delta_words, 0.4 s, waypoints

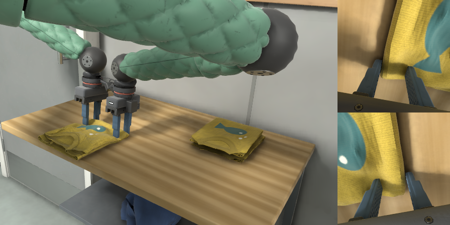R -131 445 926, -6 99 -9, 56 11 82, 39. L -249 445 1011, -6 99 -9, -56 -10 -82, 39. Base. Camera 1283, 2 37 93, 100 -5 0

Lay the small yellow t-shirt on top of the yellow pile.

R left 2 down 2 near 3 tipaway 0 close 4 L left 2 down 1 near 3 tipaway 0 close 4 B500500500
